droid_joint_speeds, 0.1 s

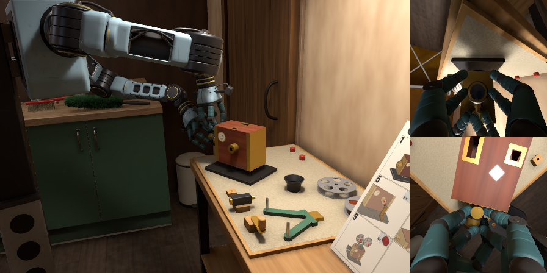R joints 75 29 -90 94 68 -90 -143, 491 -119 142, 9 -15 -99, -88 -48 0, 17, tips 20 -18 132, 19 15 131, -19 7 129, -19 -8 129. L joints 41 20 -66 82 73 -41 -127, 492 -88 85, 17 -75 -64, 97 23 0, 36, tips 19 26 131, 19 -26 131, -19 -26 131, -19 27 131. Torso joints 826. Base. Camera -81 -1028 456, 48 82 -31, 85 -52 -5

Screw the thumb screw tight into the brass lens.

[0.00, 0.03, -0.01, 0.04, -0.02, 0.02, -0.09, 0.98, 0.000, 0.000, 0.000, 0.000, 0.009, 0.000, 0.000, 0.000, 0.000, 0.000, 0.000, 0.000, 0.00, -0.01, 0.00, -0.01, -0.01, 0.00, 0.01, 0.68, 0.000, 0.000, 0.000, 0.000, 0.000, 0.000, 0.000, 0.000, 0.000, 0.000, 0.000, 0.000, 0.000, 0.000, 0.000, 0.00]
